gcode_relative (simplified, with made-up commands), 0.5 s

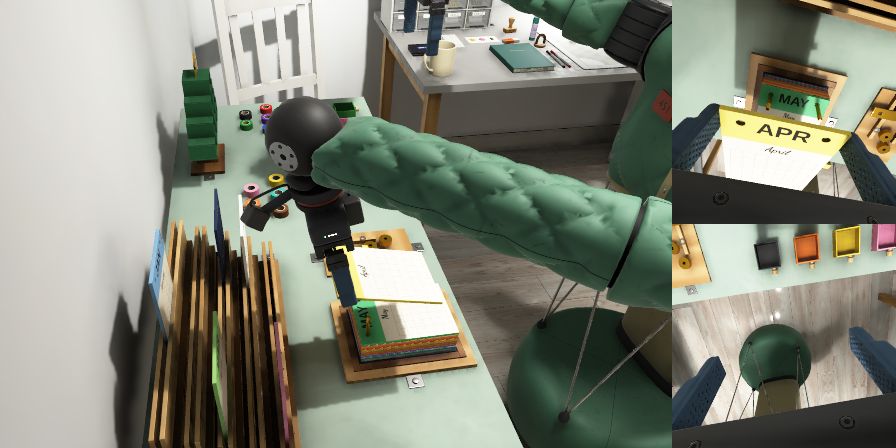R 608 -206 314, 0 0 -100, 0 -100 0, 110. L 864 216 169, -21 2 -98, -7 -100 -1, 104. Camera 1006 752 684, -19 -76 -62, -97 24 1

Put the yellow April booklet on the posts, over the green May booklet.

T1 G91 G1 X0.3 Y-0.3 Z-0.2
T2 G91 G1 X-34.9 Y-14.3 Z-61.1 A0.8 B11.0 C0.2 S100.0
